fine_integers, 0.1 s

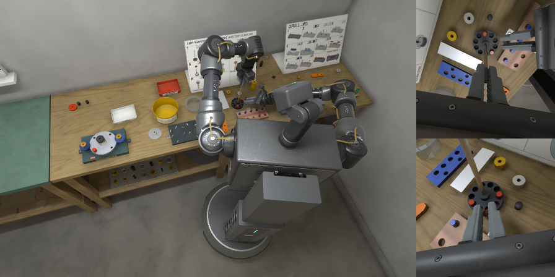R 558 53 72, 32 70 -64, 91 -42 0, 10. L 579 103 197, 0 0 -100, -82 -58 0, 7. Base. Camera -361 281 1244, 48 -1 -88, 7 -100 4
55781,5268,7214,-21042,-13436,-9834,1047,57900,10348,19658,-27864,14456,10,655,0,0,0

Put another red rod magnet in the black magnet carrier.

56579,7085,6696,-21060,-13432,-9855,847,57881,10349,19733,-27867,14458,-14,10,3,0,3
